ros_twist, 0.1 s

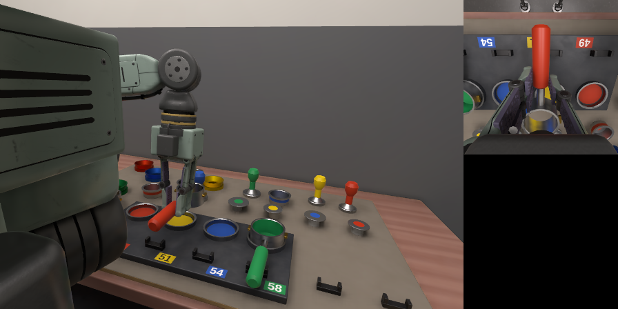R 473 2 107, -10 0 -100, -1 100 0, 23. Base. Camera 78 -225 336, 92 27 -27, 30 -95 6

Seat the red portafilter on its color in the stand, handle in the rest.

twist: {linear: {x: -0.013, y: 0.236, z: -0.009}, angular: {x: 0.00, y: 0.00, z: 0.00}}
gripper: {position: 0.014}
cmd_vel: {linear: {x: 0.000, y: 0.000}, angular: {z: 0.00}}
